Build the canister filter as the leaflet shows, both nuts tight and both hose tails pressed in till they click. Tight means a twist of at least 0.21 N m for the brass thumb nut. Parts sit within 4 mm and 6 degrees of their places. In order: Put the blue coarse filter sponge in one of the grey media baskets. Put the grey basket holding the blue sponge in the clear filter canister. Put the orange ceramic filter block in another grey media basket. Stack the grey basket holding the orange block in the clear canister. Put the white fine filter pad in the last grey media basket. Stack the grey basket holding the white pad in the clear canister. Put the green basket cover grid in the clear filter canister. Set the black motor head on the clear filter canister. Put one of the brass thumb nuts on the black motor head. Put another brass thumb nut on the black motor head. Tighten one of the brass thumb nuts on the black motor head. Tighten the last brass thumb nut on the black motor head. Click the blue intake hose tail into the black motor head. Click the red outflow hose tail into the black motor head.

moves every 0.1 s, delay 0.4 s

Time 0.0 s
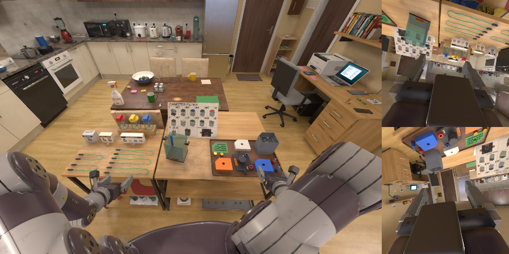C543 R596653336524553581404500529094e567555280 L420659334503560580400504502094e427557278

hold
B501499496
B504495487
B508490473
B512486460
B515482448
R502501502 L502500502 B517478438
B519474431
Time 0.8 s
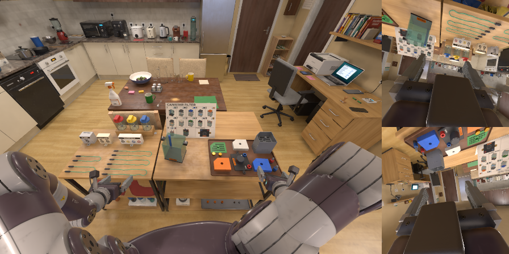C543 R596653336524553581404500529094e569555281 L420659334504559580400504502094e428557279

B521472426
B522472423
B521472423
B520473426
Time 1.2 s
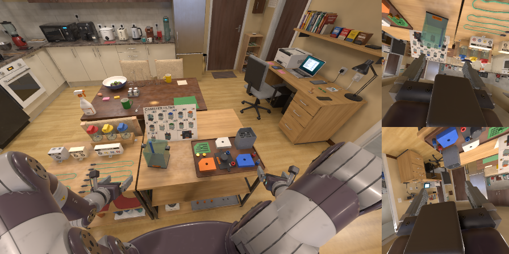C543 R596653336524553581404500529094e566555280 L420659334504560580400504502094e425557275

B519475431
B517478438
B515482448
L499499498 B511486460
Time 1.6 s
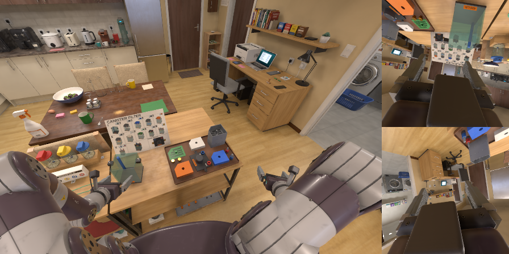C543 R596653335524553581404500529094e568555279 L420659333503560580400504501094e427557277

B508490473
B504495486
B503499492
B506499486
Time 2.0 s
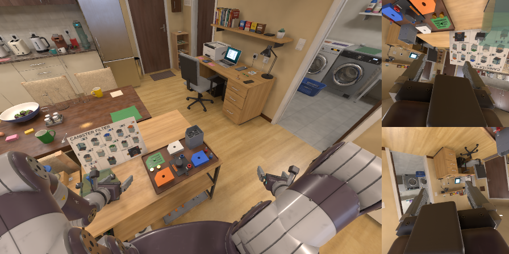C543 R595653335524553581404499529094e566555280 L420659333503560580400503501094e425557275

B513497473
B519494459
B524492447
B528491437
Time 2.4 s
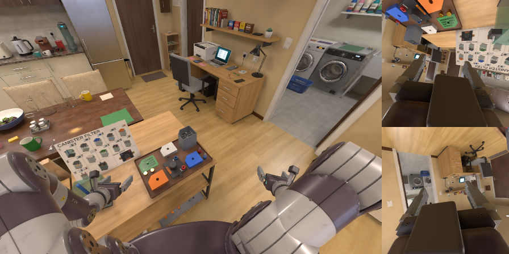C543 R596653336524553581404500529094e568555281 L420659334503559580400504501094e427557279

B531490430
B533489426
B534489424
B534489424
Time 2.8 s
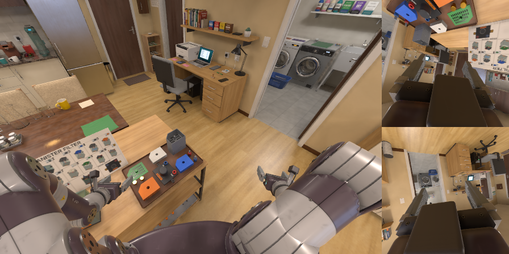C543 R596653336524553581404500529094e568555280 L420659334503560580400504502094e427557278

B532490427
B530490433
B526492441
B522493452
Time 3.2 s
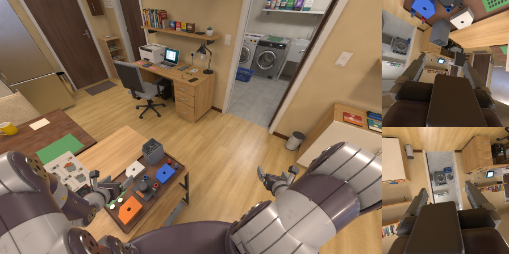C543 R596653336524553581404500529094e568555280 L420659334503560580400504501094e427557278

B516495464
B510497477
B504499490
hold
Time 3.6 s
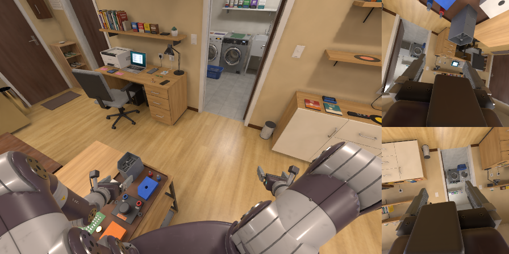C543 R596653335524553581404500529094e567555279 L420659333503560580400504501094e426557277

hold
hold
hold
hold
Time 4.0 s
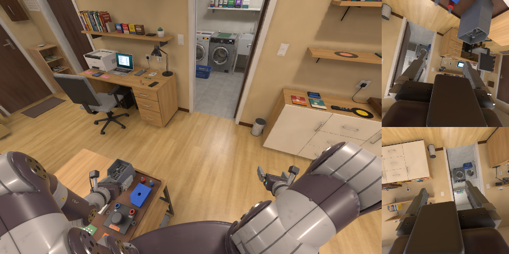C543 R596653335524553581404500529094e567555280 L420659333503560580400504501094e427557277

L500506502497501499494
L500514504493502497477
L500528507488504494500
L500540510483506492484
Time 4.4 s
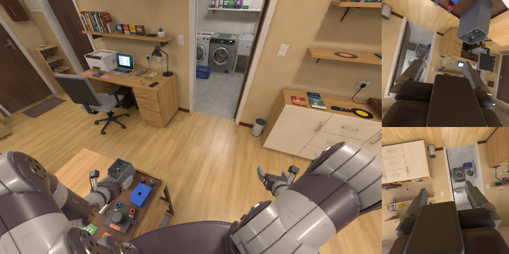C543 R596653336524553581404500529094e567555280 L420659333503560580400504501094e427557278

L500545512481507491500
L499545512482508493494
L499545512490515502500
L499545513499523511500
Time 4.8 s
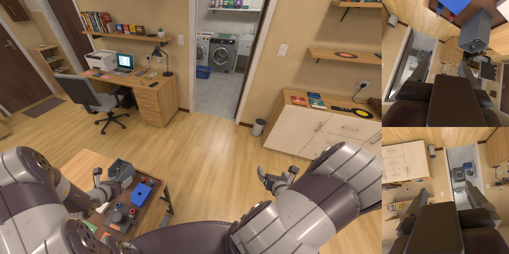C543 R596653336524553581404500529094e567555280 L420670337513571569401512506055e421562287

L499540511504524514500
L499533509505519512500
L499522505504511508500
L499514502
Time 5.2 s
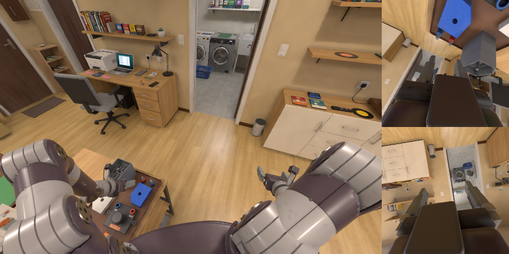C543 R596653335524553581404500529094e568555280 L420688342524581553403515520049e416572297

L500506500
hold
hold
hold
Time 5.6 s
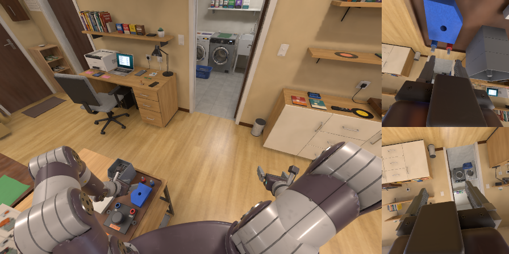C543 R596653335524553581404500529094e568555280 L420701345525582551410500543049e414586304

hold
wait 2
L500498499
hold
hold
